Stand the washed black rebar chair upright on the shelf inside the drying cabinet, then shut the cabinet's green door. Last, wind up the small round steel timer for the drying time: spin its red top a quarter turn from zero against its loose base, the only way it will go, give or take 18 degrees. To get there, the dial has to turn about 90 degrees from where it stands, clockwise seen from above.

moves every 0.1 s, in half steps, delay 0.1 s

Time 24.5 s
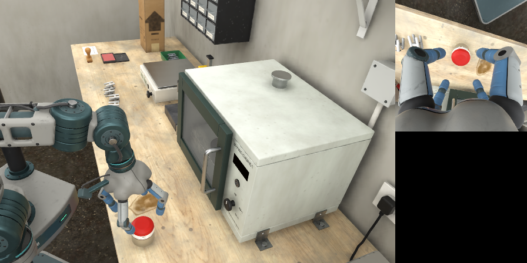C536 R472657383512599505513493599096t500443658i557500657m500557657r443500658e395583362

R510562502494500515500
R504554500494500509500
R502546501
R501526503
R498508499
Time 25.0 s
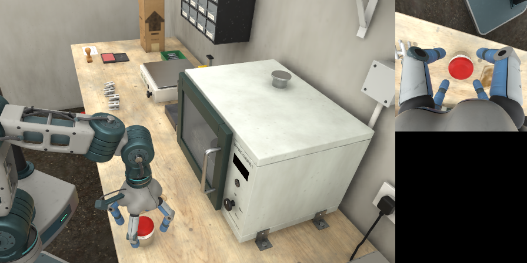C536 R474672384500600500513500599096t500443658i557500657m500557657r443500658e409583366

hold
hold
hold
Rt500512500i488500500m500488500r512500500
hold
Rt500512500i488500500m500488500r512500500
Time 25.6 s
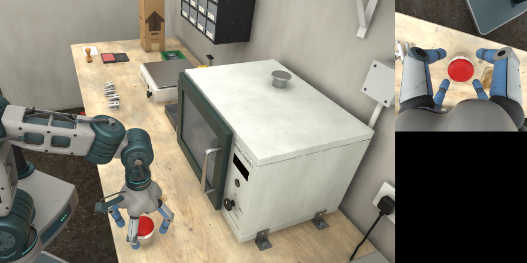C536 R474673383500600500513500599086t500448658i553500658m500553658r447500658e409583366

Rt500512500i488500500m500488500r513500500
Rt500512500i488500500m500488500r512500500
Rt500511500i488500500m500488500r512500500
Rt500506498i490500497m500490497r510500497
Rt500516493i476500490m500474489r526500489
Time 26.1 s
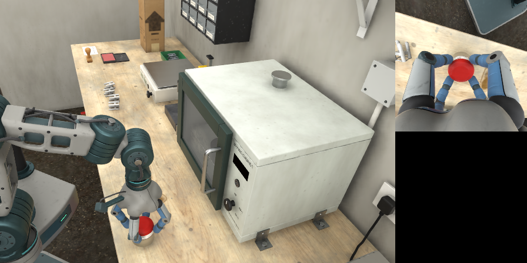C536 R474673383500600500513500599058t500463658i538500658m500539658r461500659e409583366

Rt500526487i462500479m500460478r541500478
Rt500527486i461500478m500459477r542500476
R501488509t500527487i461500478m500459477r542500476
R500466526500498500500i461500478
R502460555500496500500m500458477
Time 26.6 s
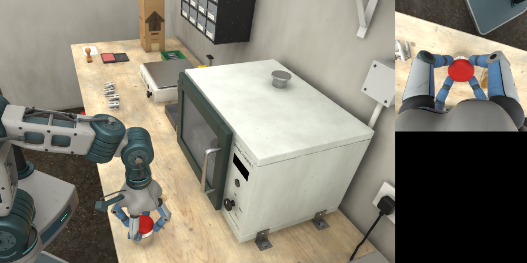C536 R474672384500600500513500599054t500464656i536500657m500537657r463500657e408583367

R502476582500492500500
R503492600500490500500
R505500607500490500500e537506532
R504500605502492501500
R502500602502492501500
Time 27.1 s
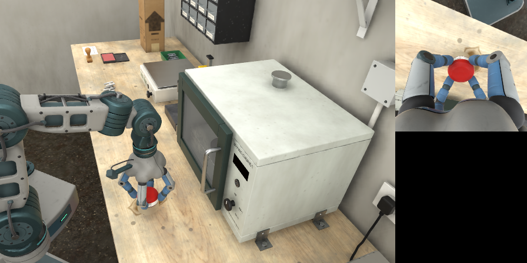C536 R475667408500600499506501600054t500464656i536500657m500537657r463500657e413583373

R502502591502492501500
R502506572500494500500
R500506543500496500500
hold
R500500504
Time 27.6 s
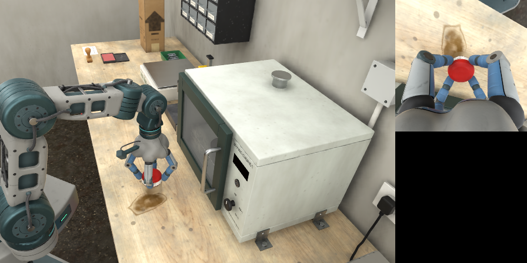C536 R476668426500600499500501600054t500464656i536500657m500537657r463500657e421585383

hold
hold
R499514497
R499528497
R500530500
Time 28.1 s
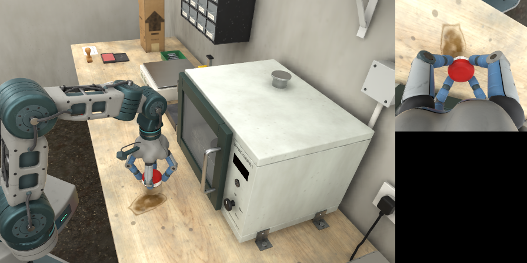C536 R476671426500600500500500600054t500464656i536500657m500537657r463500657e422585383

R500522500500502500500
R500512500501520498500
R500510500500542500500
R500508500499570502500
R500508500499592502500
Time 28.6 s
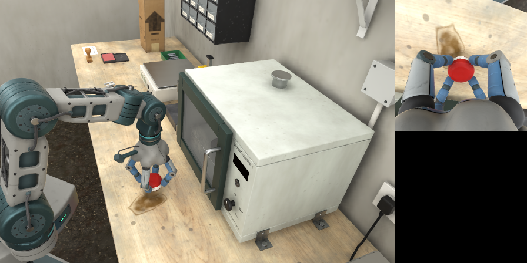C536 R476673426500600501521499598054t500464656i536500657m500537657r463500657e422585383

R500508500499608502500
R500508500499614502500t500526489m499458477
R500508500499612502500m499458477
R500508500499606502500m499458477
R500508500499590502500m499458477
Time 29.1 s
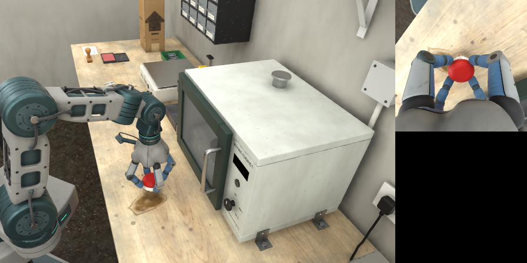C536 R476673426501600501588499548054t500464656i536500657m500537657r463500657e422584384

R501508498499568502500m499458477
R501508498501540503500m499458476
Rm499458476
Rm499458476
R500508500499500502500m499458477
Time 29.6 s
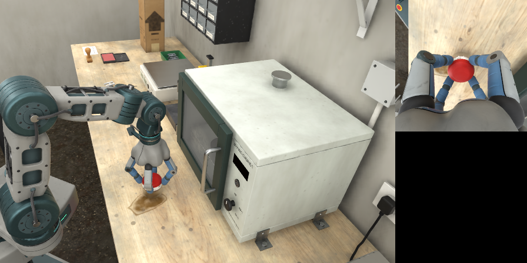C536 R476673426501600500600499498054t500464656i536500657m500537657r463500657e422584384

Rm499458477
Rm499458476
Rt500513496i479500492m499477491r523500491
Rt500499500i501500500m500499500r501500500
R501510498t500498500i502500500m500502500r498500500
Rt500496500i504500500m500504500r496500500
Rt500490500i511500500m500511500r490500500
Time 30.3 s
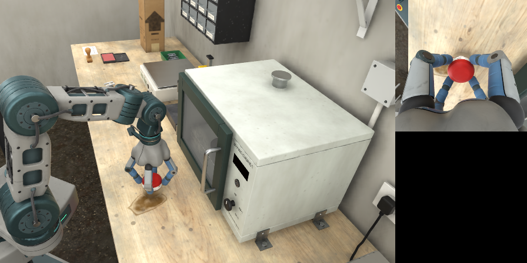C536 R476674426500600500600500498058t500462656i538500657m500539657r461500657e422584385

Rt500479501i521500500m500520500r479500500
Rt500483501i517500500m500516500r484500500
Rt500490500m500510500r490500500
Ri503500500
hold
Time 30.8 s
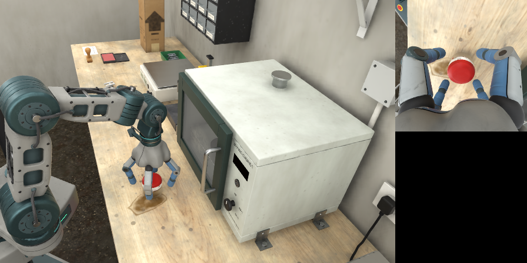C536 R476675426500600500600500498096t500442657i557500657m500557657r443500657e422584385

R498482499
R498452499
R495430496505500493500
R488424491512500485500
R482428486517500479500
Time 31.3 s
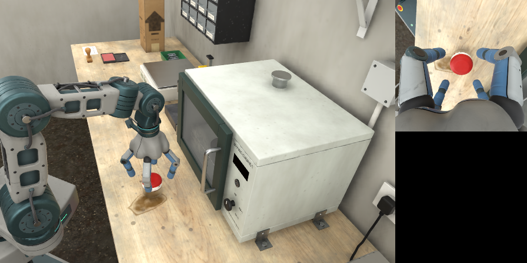C536 R475664426503600503600497498096t500442657i557500657m500557657r443500657e419583382

R479436483519500473500
R480450486519500475500
R484462487516500481500
R490476492511500489500
R497490497504500495500
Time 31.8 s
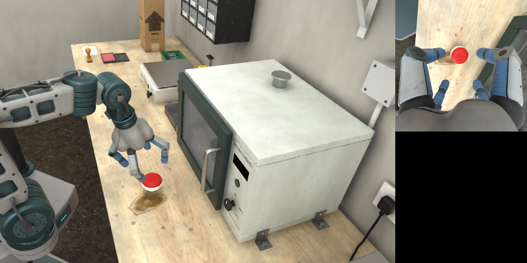C536 R471650422523596518597477496096t500442657i557500657m500557657r443500657e401583366

R500498500
hold
hold
hold
hold
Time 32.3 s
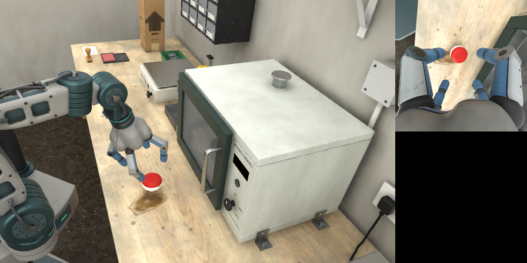C536 R471650422524595519597476496096t500442657i557500657m500557657r443500657e399584365

hold
hold
hold
hold
hold
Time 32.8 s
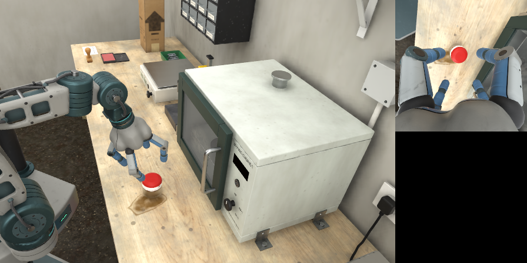C536 R471650422524595519597476496096t500442657i557500657m500557657r443500657e399584365

done
